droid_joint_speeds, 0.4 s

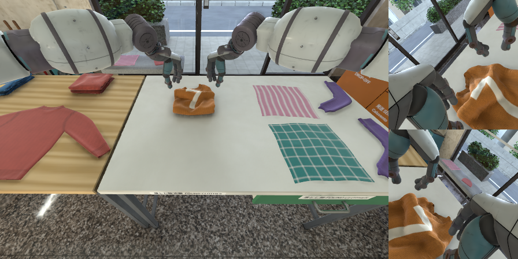R joints 126 40 -94 90 75 -53 29, 883 -95 909, 1 1 -100, 88 47 1, 30, tips 22 32 153, 30 83 155, 6 83 155. L joints 126 40 -94 90 75 -54 28, 881 100 902, -1 0 -100, -88 47 1, 34, tips 21 -30 153, 30 -85 154, 6 -85 154. Torso joints 328. Base. Head 0 48. Camera 245 0 1275, 67 0 -74, 0 -100 0

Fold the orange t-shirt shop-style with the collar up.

[-0.02, -0.03, 0.02, -0.07, 0.08, 0.03, -0.18, 0.77, 0.000, 0.007, 0.000, 0.000, -0.007, 0.000, 0.000, -0.008, 0.000, -0.02, -0.02, 0.01, -0.06, 0.06, 0.02, -0.12, 0.72, 0.000, -0.003, 0.000, 0.000, 0.000, 0.000, 0.000, 0.002, 0.000, 0.000, 0.000, 0.000, 0.000, 0.00, 0.00]
